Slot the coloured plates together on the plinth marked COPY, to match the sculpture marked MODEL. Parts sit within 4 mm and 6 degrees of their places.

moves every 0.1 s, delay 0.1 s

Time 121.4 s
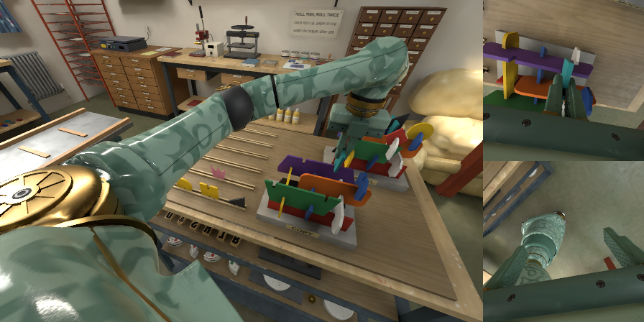C541 R606559223500600500570500428110e610510151 L568577340501600501593499464005e498543337 E546541

L500505499
L499505499
L499505500
L500504500
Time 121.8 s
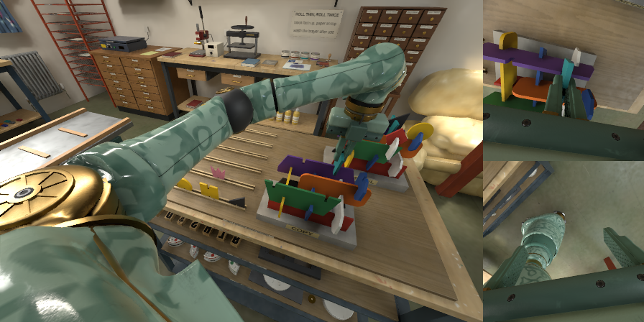C541 R606559223500600500570500428110e610510151 L568580340501600501593499464005e498545337 E546541

L500505499
L500505499
L499505500
L499504500
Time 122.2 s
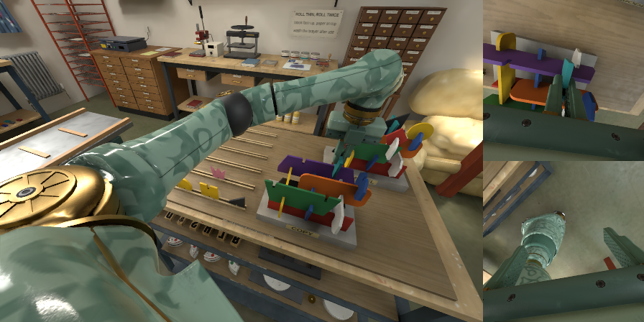C541 R606559223500600500570500428110e610510151 L568582340501600501593499464005e498546337 E546541

L499503500
hold
L500500499
hold
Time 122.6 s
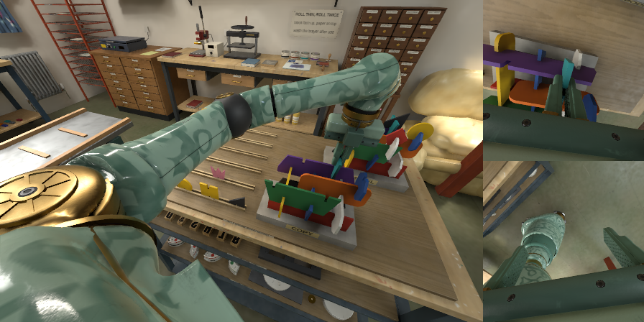C541 R606559223500600500570500428110e610510151 L568583340501600501593499464005e497547337 E546541

hold
hold
L499499500500500500520
hold
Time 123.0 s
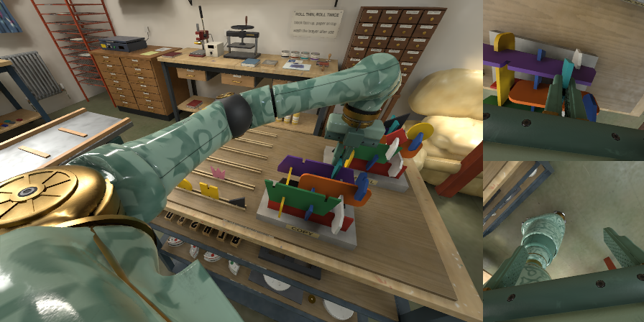C541 R606559223500600500570500428110e610510151 L568583340501600501593499464025e497547337 E546541

L500499500
L500499500
hold
hold
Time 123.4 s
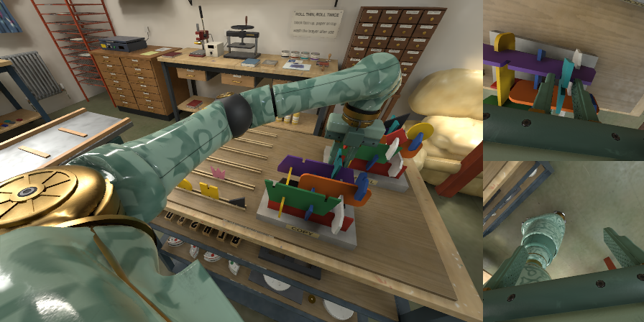C541 R606559223500600500570500428110e610510151 L568583340501600501593499464025e498547337 E546541

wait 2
L500491500
L499482500
L498470499
L495463500
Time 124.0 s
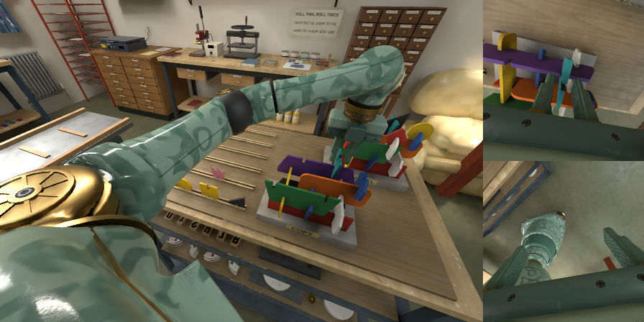C541 R606559223500600500570500428110e610510151 L568578340501600501593499464025e498541337 E546541

L487464502
L476471504500498500500
L462486506500494500500
L451500508500490500500
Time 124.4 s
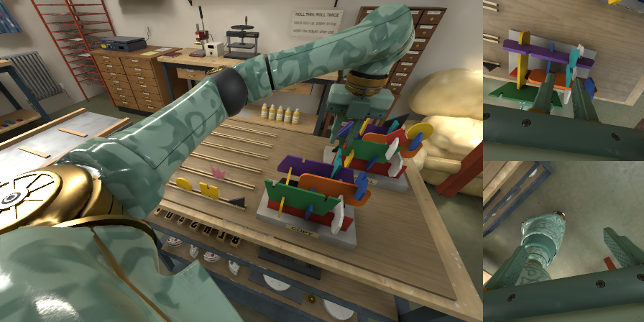C541 R606559223500600500570500428110e610510151 L560564341502600501594499466025e489533341 E546541

L444510509500485501500
L442514510499481501500
L441515510499478501500
L440515509499477501500e439509502
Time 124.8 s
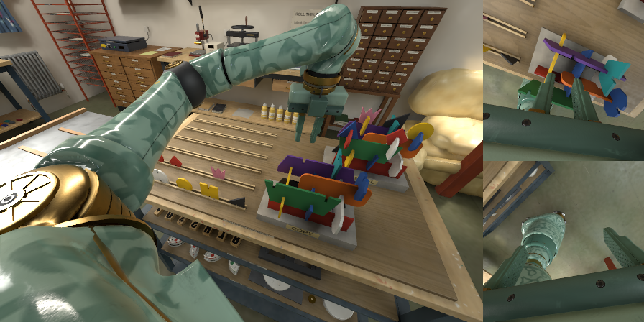C541 R606559223500600500570500428110e610510151 L537569345501600501599499489025e464535346 E546541

L440516509500476501500e441510497
L440516509500476501500
L441516509499476500500
L439516510499476500500
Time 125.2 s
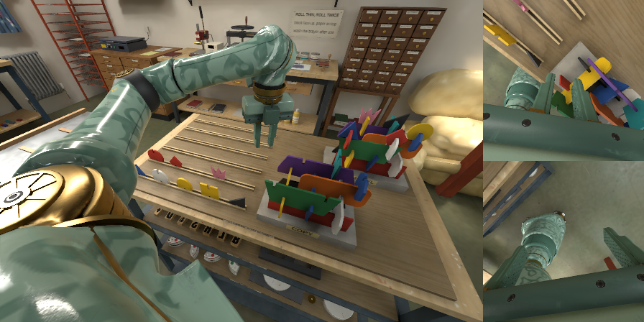C541 R606560223500600500570500428110e610510151 L512576349501600501597499524025e438539343 E546541

L439516510500476501500
L440516509500476501500
L441515509500477501500
L441514509500477501500
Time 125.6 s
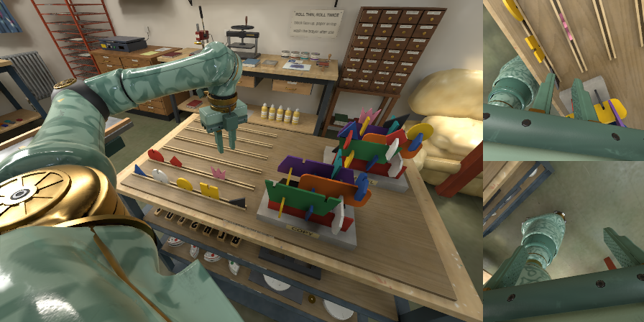C541 R606560223500600500570500428110e610510151 L486583353501600501582499557025e415540331 E546541

L441515509500477500500
L440515509500477500500e463499463
L441514509500478500500e470501465
L442514509500479500500
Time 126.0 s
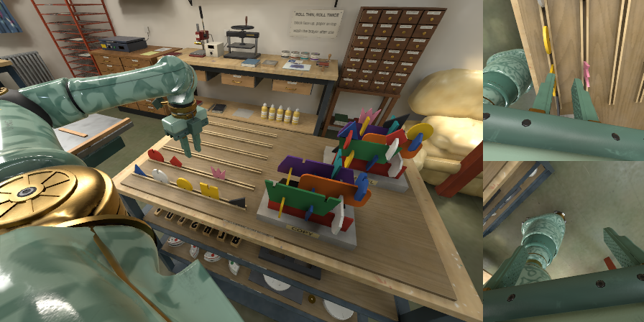C541 R606560223500600500570500428110e610510151 L461590357501600501558499581025e399539316 E546541

L443515508500483501500
L446517507500488501500
L457521506500493500500
L470525505500497500500e494507488
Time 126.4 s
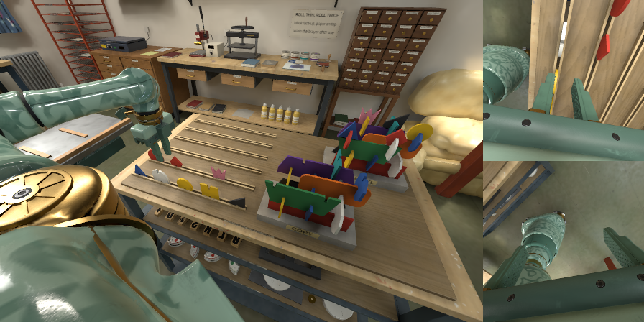C541 R606560223500600500570500428110e610510151 L437597361502600501538499593025e391540304 E546541

L484523503500499501500e498507496
L494517501e500505500
L499508500
hold
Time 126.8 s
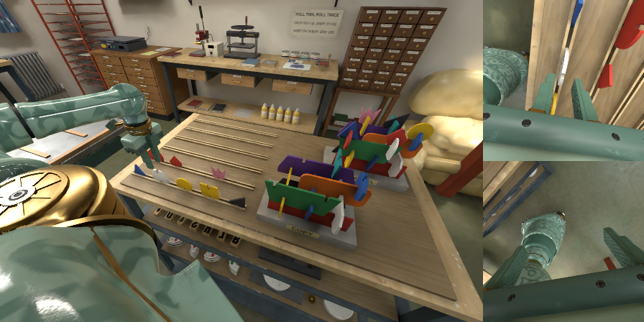C541 R606560223500600500570500428110e610510151 L431606362501600500536499593025e391542303 E546541

hold
L500500500
L500501500
L501506499
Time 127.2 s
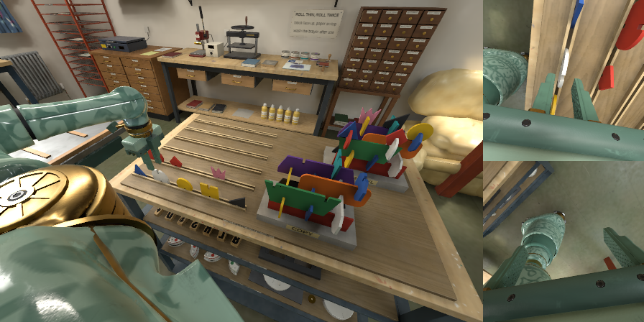C541 R606560223500600500570500428110e610510151 L431606362501600500536499593025e391542303 E546541

L502511499500500500496
L501517499
L500521499
L500519499
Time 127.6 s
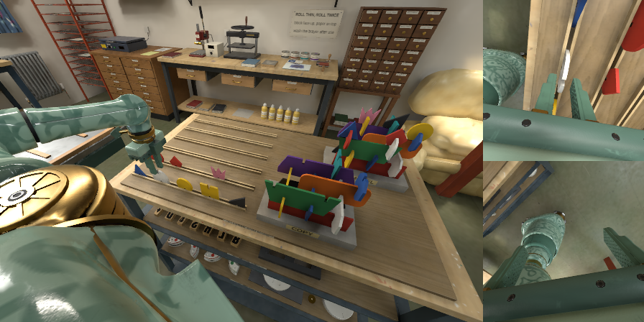C541 R606560223500600500570500428110e610510151 L432614362501600500536499593021e391542304 E546541

L500513500
L500506500
hold
hold
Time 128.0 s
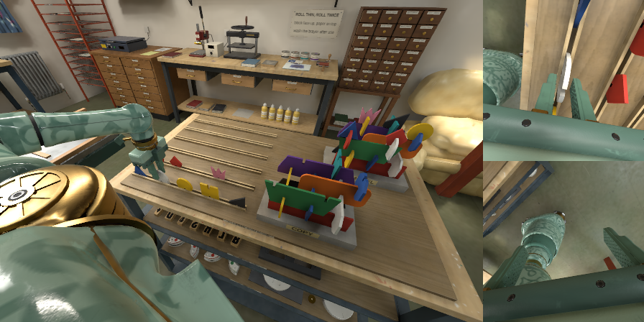C541 R606560223500600500570500428110e610510151 L432617361501600500536499593021e392543305 E546541

L500500500500500500478
hold
hold
hold
hold
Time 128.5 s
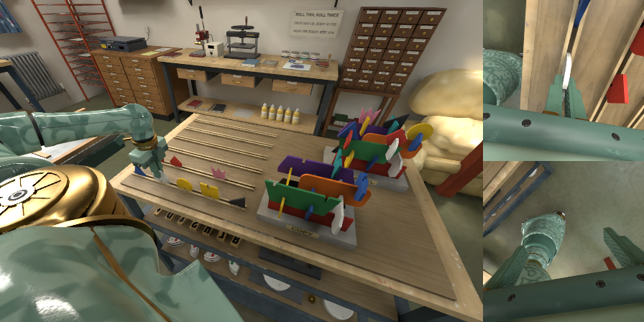C541 R606560223500600500570500428110e610510151 L432617362501600500536499593005e392543305 E546541

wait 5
L500493500e498504496
L501483500e498501496
L502472499e498496496
L505463498e497493495
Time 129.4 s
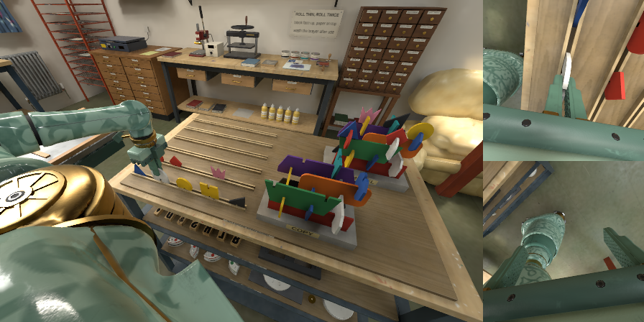C541 R606559223500600500570500428110e610510151 L432612361501600501536499593005e391542303 E546541

L514457494500502500500e500492500
L524454491500504499500e502491504
L535462487500509500500e506492511
L545471483499513500500e510493518
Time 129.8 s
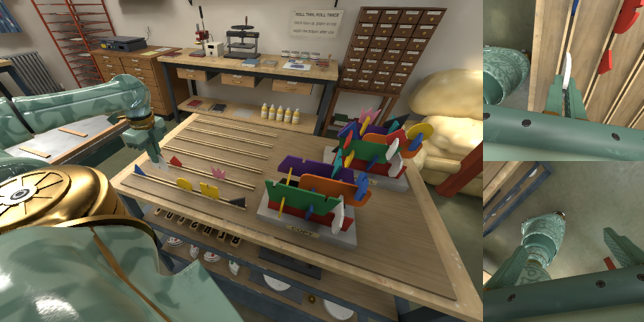C541 R606560223500600500570500428110e610510151 L438596359502600501539498592005e391540303 E546541

L551480481499518500500e514497524
L553485480499522500500e517501528
L553488479499523500500
L553488479500523500500
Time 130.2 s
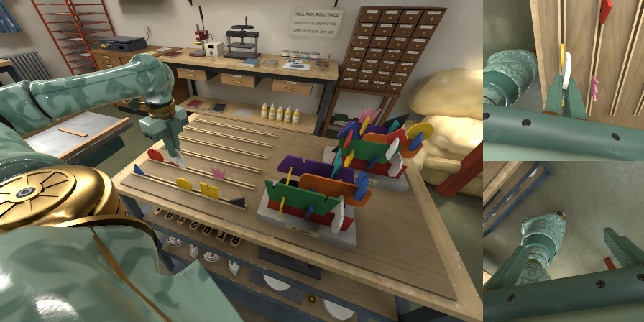C541 R606560223500600500570500428110e610510151 L461586350501600501564499577005e399538317 E546541

L554489479500523499500
L553489479499523499500
L552488479500523500500
L553488479500524500500
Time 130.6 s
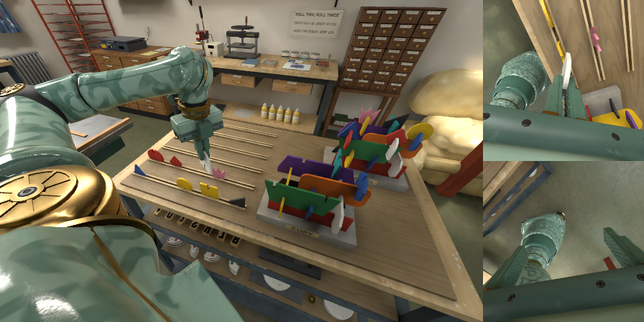C541 R606560223500600500570500428110e610510151 L483581341500600500587499550005e416540332 E546541

L553488479500523499500
L552488479500523499500
L552488479500523500500e557495521
L552488479500523500500
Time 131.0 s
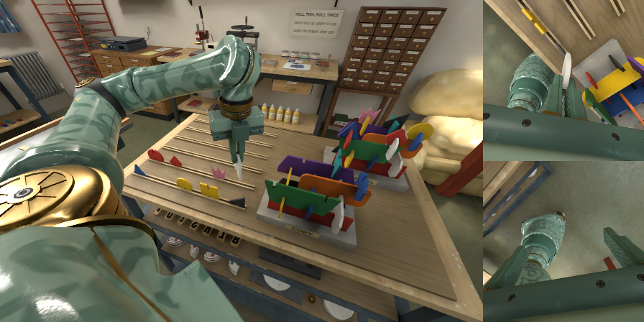C541 R606560223500600500570500428110e610510151 L503576333500600501598499521005e434540341 E546541

L552488479500523499500
L552488479500523499500
L551488479500521499500
L550489479500518499500
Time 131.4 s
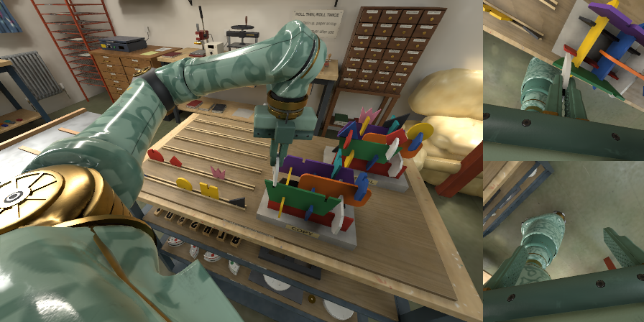C541 R606559223500600500570500428110e610510151 L526571324500600501599500486005e460537346 E546541

L549490480500514499500e552490491
L544493483500509499500e544491489
L533504487500504499500e532501491
L522514492
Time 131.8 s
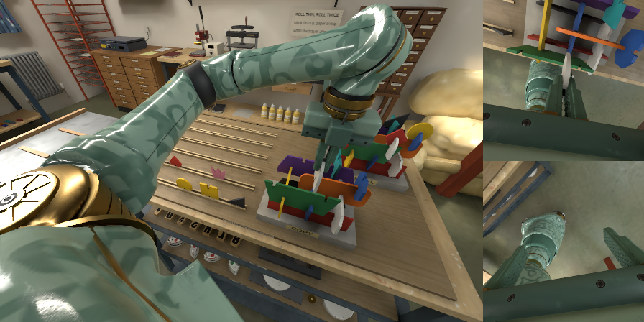C541 R606560223500600500570500428110e610510151 L548567315500600501593500464005e486533342 E546541

L511517497500500499500
L504514499
L500508500
L499502500
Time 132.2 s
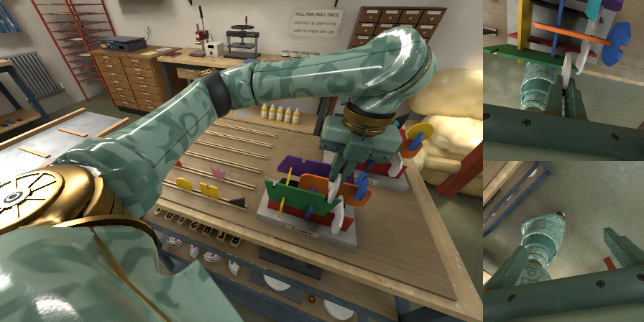C541 R606559223500600500570500428110e610510151 L553573314501600502593500464005e489538341 E546541

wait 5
L499499500
hold
hold
hold
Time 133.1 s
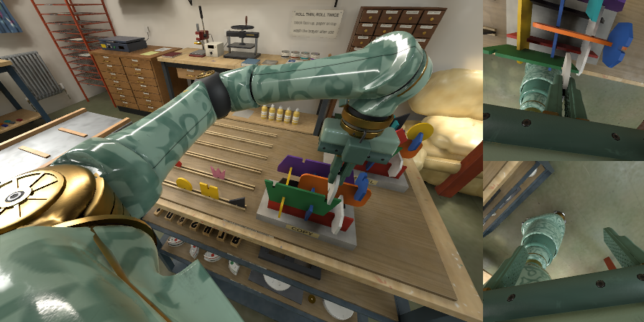C541 R606559223500600500570500428110e610510151 L553573314501600502593499464005e489538341 E546541

L500501500
L500503499
L499505499499500500500
L499505499
L499505500
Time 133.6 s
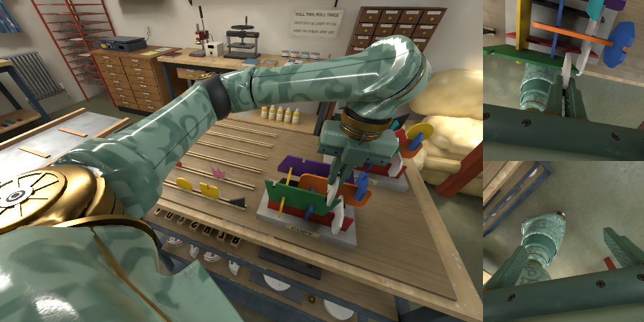C541 R606559223500600500570500428110e610510151 L552574314501600501593499464005e488539341 E546541

L500505500
L500505500
L500505499
L499505499
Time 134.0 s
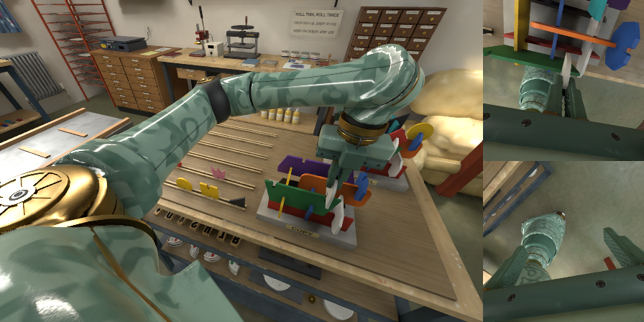C541 R606559223500600500570500428110e610510151 L553577314501600501593499464005e488541341 E546541

L499505500
L500504500
L500504500
L500505500
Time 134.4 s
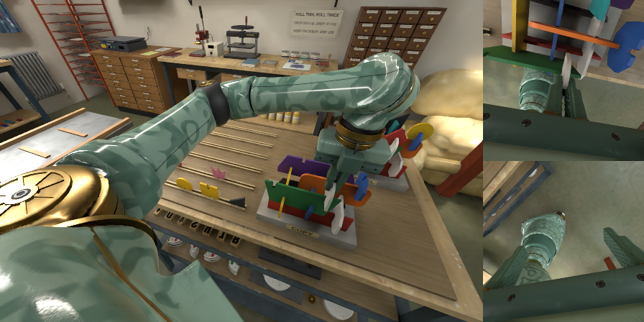C541 R606559223500600500570500428110e610510151 L553579314501600501593499464005e488542341 E546541

L499505500
L499505500
L499505500
L500505500
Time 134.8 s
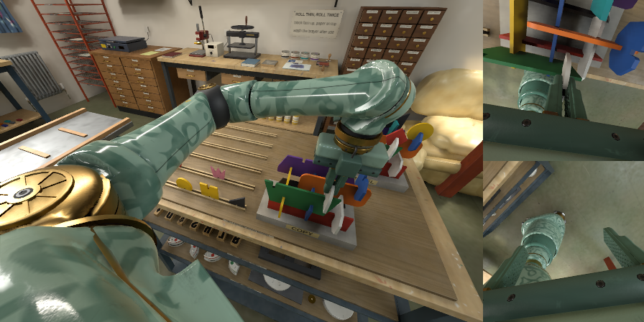C541 R606559223500600500570500428110e610510151 L552582314501600501593499464005e488545341 E546541

L500504500
L500504499
L499503499
hold
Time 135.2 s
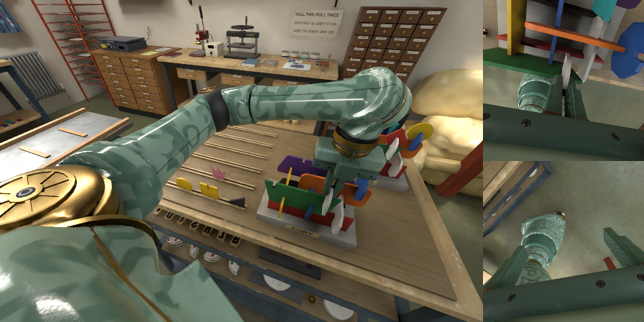C541 R606559223500600500570500428110e610510151 L553583314501600501593499464005e488546341 E546541

hold
L500499500500500501520
hold
hold
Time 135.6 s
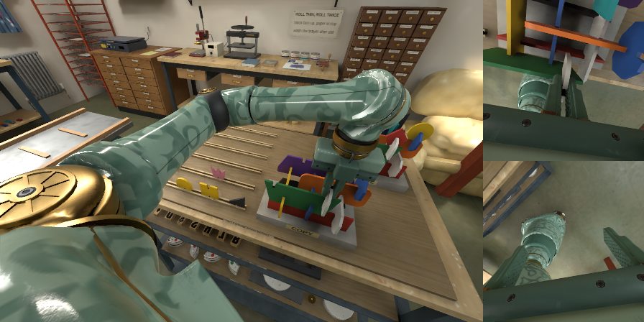C541 R606559223500600500570500428110e610510151 L553584314500600501593500464026e488546341 E546541

hold
hold
hold
hold
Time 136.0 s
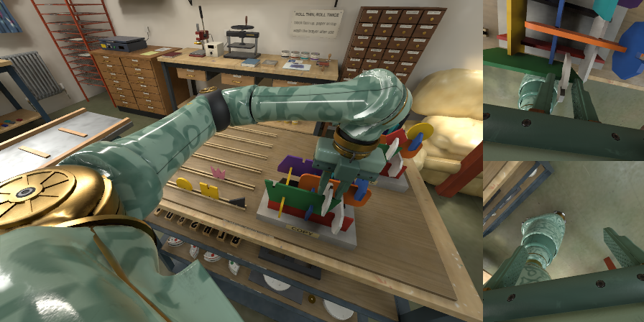C541 R606559223500600500570500428110e610510151 L553584314500600501593500464025e488546341 E546541

hold
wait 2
L499491499
L499482500
L499470501
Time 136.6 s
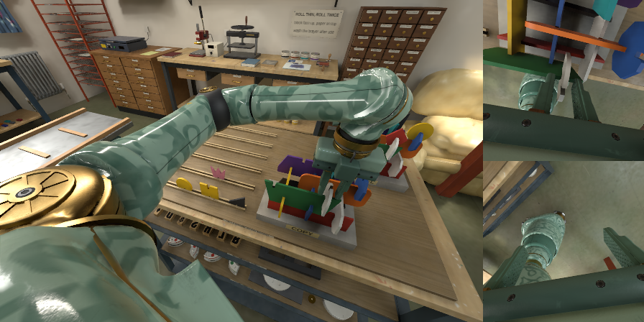C541 R606559223500600500570500428110e610510151 L552581314500600501593500464025e488543341 E546541

L496463501
L488465504500498500500
L477475509500495500500
L465491514500487500500e465494509
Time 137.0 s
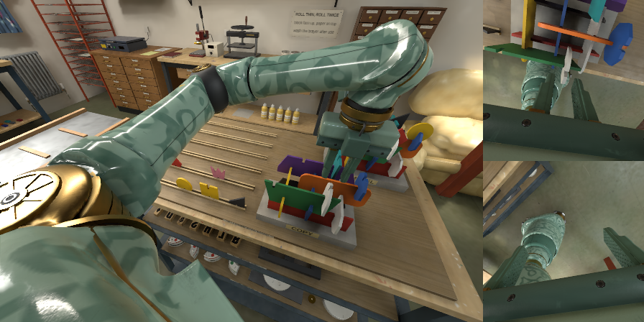C541 R606560223500600500570500428110e610510151 L549567315500600501594500466025e483531343 E546541

L457505517500479500500
L451515520500471500500
L448520521500465500500
L446522521499462501500
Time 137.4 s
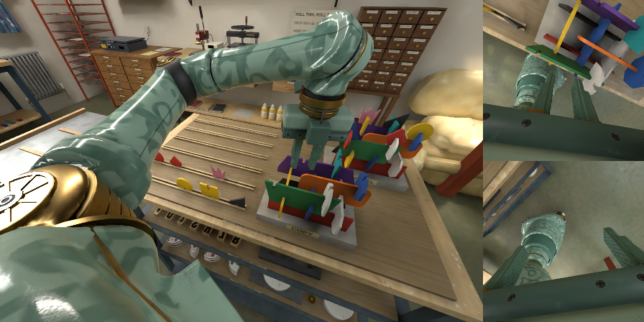C541 R606560223500600500570500428110e610510151 L533569322501600501600499494025e467533346 E546541

L445522522499461501500
L446522522500462500500
L446522521500462500500
L445522521500462501500
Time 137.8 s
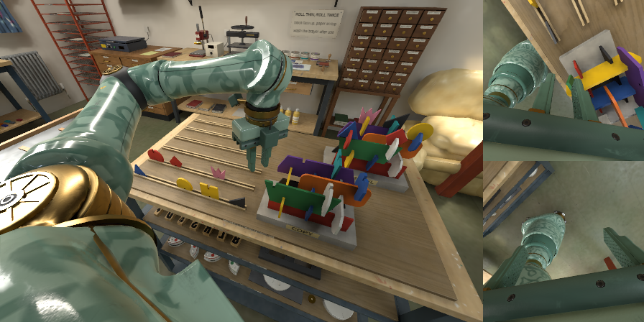C541 R606560223500600500570500428110e610510151 L507580332502600500584498555025e433538341 E546541

L446522521500463501500
L449527520500468501500
L454531518500474500500
L467535513500484500500
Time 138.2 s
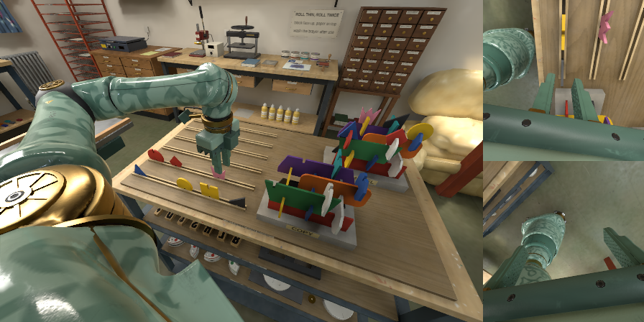C541 R606560223500600500570500428110e610510151 L488590340501600500550499587025e416540332 E546541

L480535508501494501500
L490529504
L497519501500500500500
L499509499
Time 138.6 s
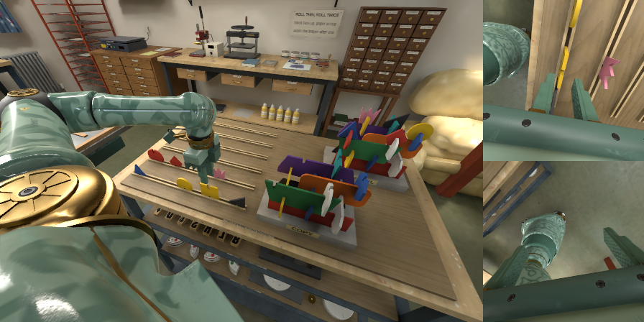C541 R606560223500600500570500428110e610510151 L478604344501600501537499593025e408541326 E546541

L500502499
hold
hold
L500500500
L500501500
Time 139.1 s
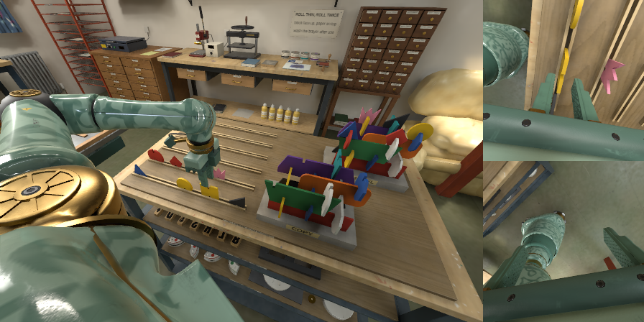C541 R606560223500600500570500428110e610510151 L478606344501600500537499593025e408541326 E546541

L500505499
L500511499500500500496
L500517499
L500521499
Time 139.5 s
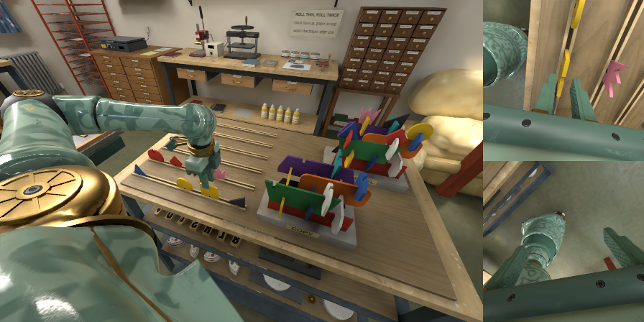C541 R606560223500600500570500428110e610510151 L478611344501600500537499593021e409542326 E546541

L500518499
L499513500
L499506500
hold
